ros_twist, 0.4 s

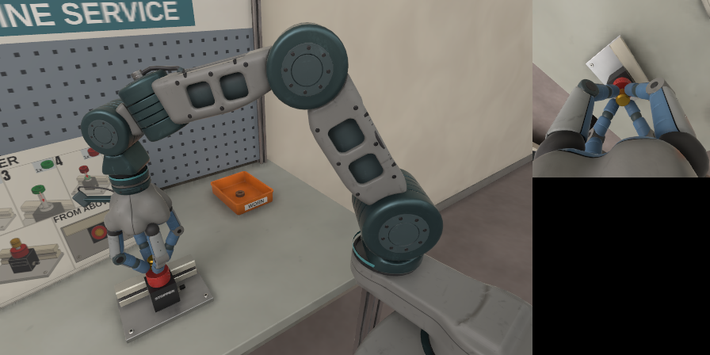R 480 351 117, 0 0 -100, 15 -99 0, 20, tips 0 -17 157, 21 0 157, 0 22 157, -18 0 157. Base. Camera -12 397 515, 75 -46 -47, -54 -84 -4

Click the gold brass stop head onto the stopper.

twist: {linear: {x: -0.001, y: -0.002, z: 0.070}, angular: {x: 0.09, y: -0.09, z: 0.00}}
gripper: {position: 0.064}
thumb: {thumb_x: 0.000, thumb_y: -0.056, thumb_z: 0.004}
index: {index_x: 0.047, index_y: 0.000, index_z: 0.001}
middle: {middle_x: 0.000, middle_y: 0.050, middle_z: 0.001}
ring: {ring_x: -0.055, ring_y: 0.000, ring_z: 0.001}
cmd_vel: {linear: {x: 0.000, y: 0.000}, angular: {z: 0.000}}
